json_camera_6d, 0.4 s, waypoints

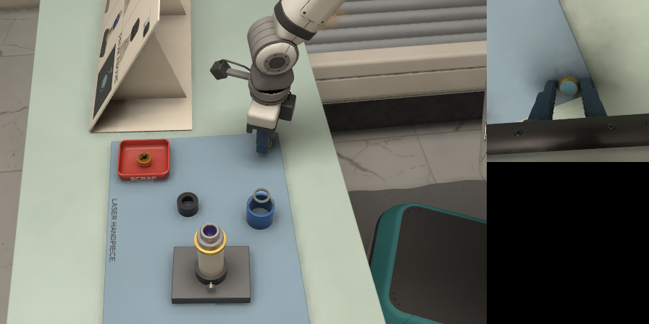R 39 -42 1105, -2 61 79, 25 -77 59, 31. Camera 880, 3 -61 -79
{"arm": {"position": [0.039, -0.042, 1.105], "rotation": [-0.968, -0.213, 0.133, 0.250, -0.766, 0.592], "gripper": 0.031}}

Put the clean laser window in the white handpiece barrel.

{"arm": {"position": [0.039, -0.042, 1.105], "rotation": [-0.968, -0.214, 0.133, 0.250, -0.766, 0.593], "gripper": 0.000}}
